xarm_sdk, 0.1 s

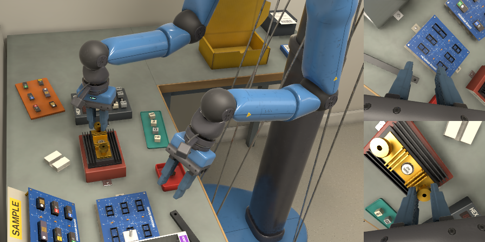R 515 -26 100, 0 0 -100, 87 -49 0, 24. L 395 293 149, 43 11 -90, 52 -84 15, 40. Base. Camera 633 949 895, -28 -73 -62, -95 29 8
right.set_servo_cartesian([515.4, -25.5, 99.8, -179.9, 0.2, 60.7])
right.set_gripper_position(216)
left.set_servo_cartesian([394.9, 292.6, 148.8, 170.3, -24.7, 35.8])
left.set_gripper_position(361)
base.move(0.0, 0.0, 0.0)

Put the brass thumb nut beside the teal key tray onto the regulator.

right.set_servo_cartesian([515.6, -25.4, 99.5, -179.9, 0.2, 60.7])
right.set_gripper_position(351)
left.set_servo_cartesian([395.0, 292.6, 148.7, 170.3, -24.7, 35.8])
base.move(-0.1, 0.0, 0.0)
